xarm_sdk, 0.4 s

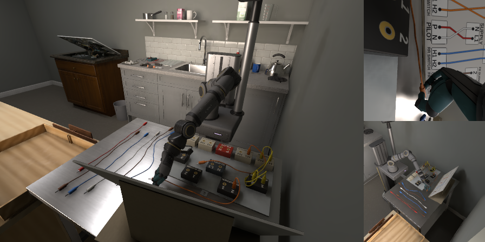R 658 24 119, 26 -56 -79, 90 43 0, 2, tips 15 28 90, 15 48 91, 6 36 54. Base. Camera 1021 322 621, -78 -40 -49, -47 88 1
arm.set_servo_cartesian([658.2, 24.4, 118.9, 179.9, 38.1, 115.3])
arm.set_gripper_position(19)
arm.move_thumb(15.0, 27.8, 90.2)
arm.move_index(15.4, 48.0, 91.5)
arm.move_middle(5.6, 36.4, 53.9)
base.move(0.0, 0.0, 0.0)

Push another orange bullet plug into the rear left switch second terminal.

arm.set_servo_cartesian([637.8, 41.4, 243.9, 181.0, 31.4, 116.8])
arm.set_gripper_position(2)
arm.move_thumb(15.4, 36.3, 86.1)
arm.move_index(16.8, 40.0, 87.0)
arm.move_middle(5.6, 37.3, 52.9)
